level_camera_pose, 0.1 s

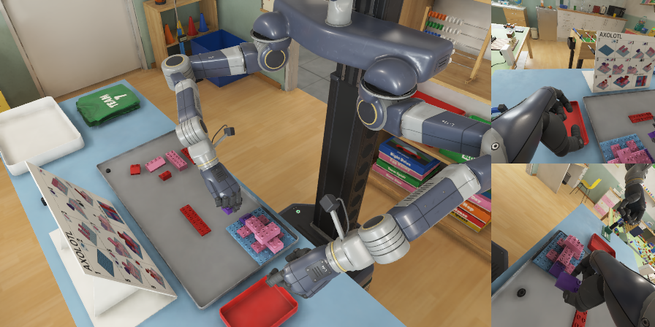R -77 797 716, 1 100 1, 66 0 -76, 15, tips 15 26 124, 15 67 125, 7 45 62, -10 42 56, -22 41 51. L 46 699 449, -40 73 56, 74 -10 66, 15, tips 17 -26 107, 17 -67 108, 6 -44 74, -10 -40 66, -22 -39 59. Base. Camera 1649, -3 67 74, 100 4 0
R481699429501600501566500424015t500500500i500500500m500500500r500500500l500500500 L511675362460573556574490566015t500500500i500500500m500500500r500500500l500500500 B500500500

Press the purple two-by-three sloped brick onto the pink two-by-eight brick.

R483698428501600501577500436000t501519494i503482494l501499500 L511675362460573555574490566015t500501500m500500499
